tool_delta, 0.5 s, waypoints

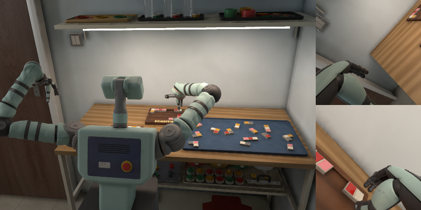R 111 752 1617, 1 99 11, 18 -11 98, 31, tips 13 17 105, 18 61 106, 3 61 106. L -572 551 1354, 0 100 -1, -15 0 -99, 81, tips 13 10 103, 18 -89 104, 3 -90 105. Base. Camera 1643, -1 41 91, 100 3 0

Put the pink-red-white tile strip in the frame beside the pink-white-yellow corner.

R408441476502492576500t500500500i500500500m500500500 L500500500500500500500 B500500500
